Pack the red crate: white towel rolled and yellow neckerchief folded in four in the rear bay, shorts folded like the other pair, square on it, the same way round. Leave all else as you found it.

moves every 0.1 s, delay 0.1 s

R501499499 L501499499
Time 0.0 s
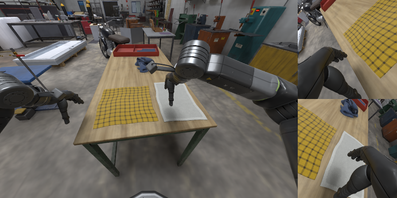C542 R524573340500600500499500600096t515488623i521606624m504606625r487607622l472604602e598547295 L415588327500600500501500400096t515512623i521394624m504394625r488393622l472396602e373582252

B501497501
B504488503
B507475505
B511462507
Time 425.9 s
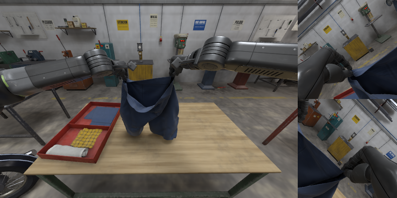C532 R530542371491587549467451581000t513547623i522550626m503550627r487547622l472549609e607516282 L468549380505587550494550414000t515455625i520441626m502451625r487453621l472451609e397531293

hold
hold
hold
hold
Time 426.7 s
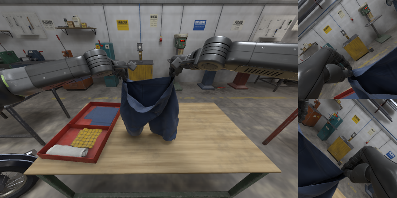C532 R530542371491587549467451581000t513547623i522550626m503550627r487547622l472549609e607516282 L468549380505587550494550414000t515455625i520441626m502451625r487453621l472451609e397531293

hold
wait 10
R493485499501501501500 L505506497500502502500e501499501
R487472498502501501500 L509513495500504503500e502501502
R482463498503500501500 L512518494500506503500
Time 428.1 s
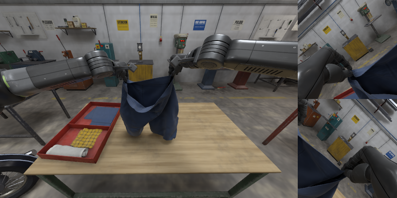C532 R528539371491586550468450581000t513547623i522550626m503550627r487547622l472549609e606515282 L469551379504587550491550414000t515455625i520441626m502451625r487453621l472451609e397531293

R482464497503500500500 L512519493500506503500
R482464498504500501500 L512517494500506503500
R483464498504500501500e483485500 L513517494500505503500
R484465498503500501500e483485499 L513517494501505503500
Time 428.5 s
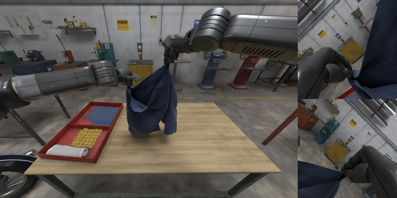C532 R521525371490584553468447578000t513547623i522550626m503550627r487547622l472549609e601509283 L474558378504587549482549415000t515455625i520441626m502451625r487453621l472451609e398533295

R485466498503500501500e483486500 L512517494500505503500
R490478498 L507510496500504502500
hold
hold
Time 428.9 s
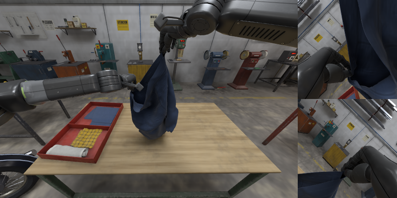C532 R516515371489582556468444577000t513547623i522550626m503550627r487547622l472549609e594504283 L478564376504587549476549416000t515455625i520441626m502451625r487453621l472451609e399536296

R501498498501500500500 L500499499
R501498498
hold
hold
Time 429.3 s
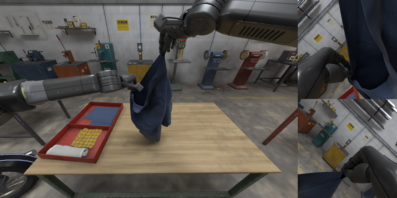C532 R516514371489582556468444576000t513547623i522550626m503550627r487547622l472549609e594504283 L478564376504587549476549416000t515455625i520441626m502451625r487453621l472451609e398536296

Lt506460476m503510494r500499500
Lt503478489i500512495m502499498r499489502l497490502
Lt500513500i501489500m500480501r499473503l498477503
Lt500531501i501476499m501466501r500465500l500469501
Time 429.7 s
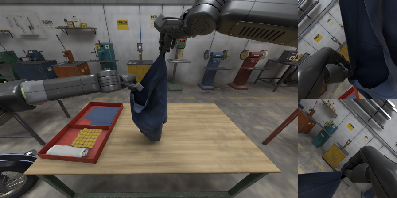C532 R516514371489582556468444576000t513547623i522550626m503550627r487547622l472549609e594504283 L478564376504587549476549416000t516454624i520440626m502450625r487450622l472448610e399536296

Lt499540500i501475499m501473500l503475498
Lt499528499m502483498r501488498l502485497
Lt499512499i500495500m502494499r501495499l501492498
Lm501497500
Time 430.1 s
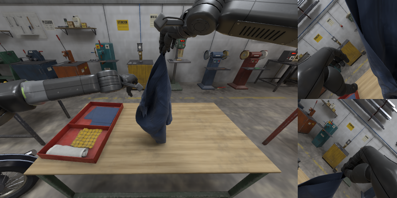C532 R516514371489582556468444576000t513547623i522550626m503550627r487547622l472549609e594504283 L478564376504587549476549416061t515491624i521414625m504416625r487416622l472414610e399536296

hold
hold
Lt500499500
hold
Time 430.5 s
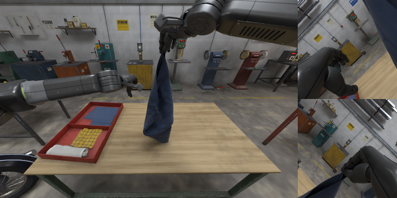C532 R516514371489582556468444576000t513547623i522550626m503550627r487547622l472549609e594504283 L478564376504587549476549416063t515493624i521414626m504415625r488414622l472411609e398536296

hold
hold
L497498498501501500500
L487494494503504501500
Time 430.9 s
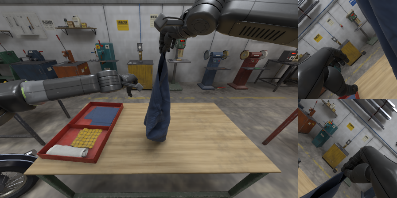C532 R516514371489582556468444576000t513547623i522550626m503550627r487547622l472549609e594504283 L478564376504587549476549416063t515492624i521414626m504415625r488414622l472411609e399536296

L475490490505508502500
L469487488507511502500
L470488489506511502500e469504471
L482492493504507501500
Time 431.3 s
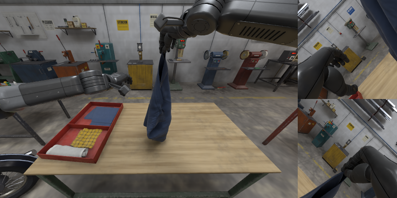C532 R516514371489582556468444576000t513547623i522550626m503550627r487547622l472549609e594504282 L469560373508583555465554423063t515492624i521414626m504415625r488414622l472411609e389538289

L494496497
hold
hold
hold
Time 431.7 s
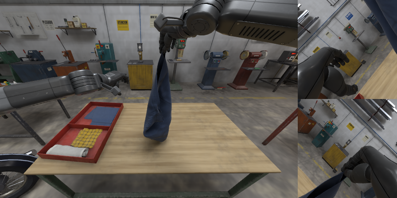C532 R516514371489582556468444576000t513547623i522550626m503550627r487547622l472549609e594504283 L466559373510582556462555426063t515492624i521414626m504415625r488414622l472411609e385538284

hold
hold
L500498497
hold
